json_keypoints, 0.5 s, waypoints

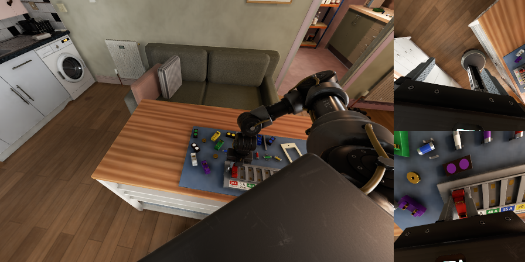R 325 -373 61, 0 0 -100, -62 -79 0, 25. L 463 432 568, 0 0 -100, 0 -100 0, 110. Base. Head -29 50. Camera 118 -37 742, 57 -31 -76, -48 -88 0
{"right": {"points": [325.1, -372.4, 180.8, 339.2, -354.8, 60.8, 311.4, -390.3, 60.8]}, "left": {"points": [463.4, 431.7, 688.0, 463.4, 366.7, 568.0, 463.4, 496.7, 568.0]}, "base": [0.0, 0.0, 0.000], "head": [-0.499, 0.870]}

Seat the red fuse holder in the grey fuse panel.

{"right": {"points": [325.3, -372.5, 169.6, 331.7, -364.6, 49.6, 319.4, -380.4, 49.5]}, "left": {"points": [463.3, 432.0, 687.9, 463.3, 367.0, 567.9, 463.3, 497.0, 567.9]}, "base": [-0.1, 0.0, 0.000]}
